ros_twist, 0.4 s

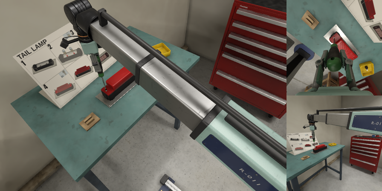R 857 -45 220, 0 0 -100, 77 -64 0, 33. Base. Camera 298 238 733, 46 -43 -78, -74 -67 -7

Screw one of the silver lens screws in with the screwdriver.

twist: {linear: {x: 0.000, y: 0.000, z: 0.000}, angular: {x: 0.00, y: -0.01, z: -1.29}}
gripper: {position: 0.018}
cmd_vel: {linear: {x: 0.000, y: 0.000}, angular: {z: 0.000}}
